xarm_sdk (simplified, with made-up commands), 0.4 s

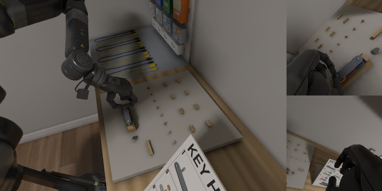R 298 46 563, 0 0 -100, 100 0 0, 11, tips 18 29 106, 17 65 108, 6 44 74, -10 40 66, -21 39 60. L 354 217 67, 0 1 -100, -99 -12 0, 4, tips 21 -33 106, 20 -58 109, 7 -45 63, -10 -43 56, -22 -42 51. Base. Camera 472 -204 533, -8 71 -70, 99 -1 -12
right.set_servo_cartesian([298.2, 45.8, 562.7, -179.9, 0.2, 90.0])
right.set_gripper_position(98)
right.move_thumb(17.6, 28.5, 106.4)
right.move_index(17.4, 65.3, 107.7)
right.move_middle(6.1, 43.8, 74.2)
right.move_ring(-10.2, 40.0, 66.3)
right.move_little(-21.0, 39.1, 60.0)
left.set_servo_cartesian([353.6, 216.6, 66.8, 180.0, 0.3, -83.3])
left.set_gripper_position(32)
left.move_thumb(21.1, -33.2, 106.3)
left.move_index(20.2, -58.2, 108.5)
left.move_middle(6.7, -45.5, 62.6)
left.move_ring(-9.7, -43.5, 55.6)
left.move_little(-21.8, -41.8, 50.8)
base.move(0.0, 0.0, 0.0)

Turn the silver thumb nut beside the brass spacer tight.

right.set_servo_cartesian([298.4, 46.1, 562.7, -179.9, 0.2, 90.0])
right.set_gripper_position(99)
right.move_thumb(17.8, 27.8, 106.5)
right.move_index(17.3, 65.4, 107.7)
right.move_middle(6.1, 43.9, 74.8)
right.move_ring(-10.3, 40.8, 65.9)
right.move_little(-20.4, 38.8, 59.9)
left.set_servo_cartesian([353.5, 216.2, 70.8, 179.9, 0.3, -83.6])
left.set_gripper_position(23)
left.move_thumb(21.5, -32.7, 106.3)
left.move_index(20.0, -58.2, 108.5)
left.move_middle(6.7, -45.6, 62.6)
left.move_ring(-9.8, -43.7, 55.4)
left.move_little(-21.4, -41.6, 51.1)
base.move(0.0, -0.1, 0.0)
